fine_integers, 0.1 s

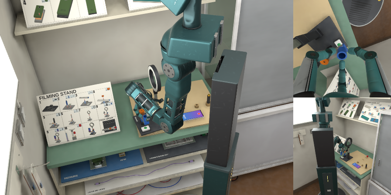R 335 -196 150, 1 0 -100, 35 94 0, 39, tips 0 -28 153, 24 14 153, -24 14 153. Base. Camera -242 1002 1375, 33 -70 -64, -93 -37 -7
33511,-19553,15017,5566,30834,-23,3853,0,-2768,15271,2369,1368,15253,-2396,1383,15277,0,0,0

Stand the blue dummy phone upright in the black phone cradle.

32897,-19368,16512,6682,30182,-255,5561,0,-3868,15271,3269,1868,15253,-3296,1883,15277,-22,0,-3
